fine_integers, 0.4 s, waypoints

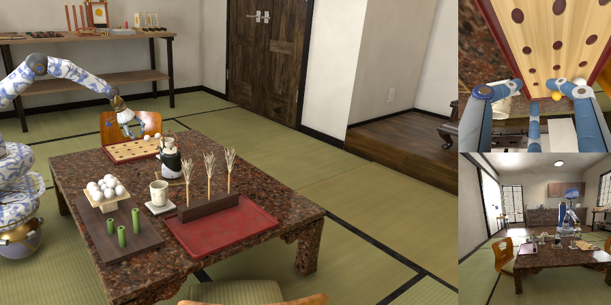R 699 -67 436, 38 -6 -92, 60 78 20, 46, tips 0 -31 146, 26 15 146, -27 15 147. Base. Camera 161 -1752 1099, 50 76 -40, 84 -54 2
69896,-6658,43585,9329,25894,1050,4552,0,-3109,14643,2637,1494,14634,-2680,1533,14690,0,0,0

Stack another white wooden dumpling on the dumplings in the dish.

77933,6114,40411,7148,26351,1462,4514,0,-3119,14641,2641,1480,14627,-2642,1495,14685,2,-2,-1
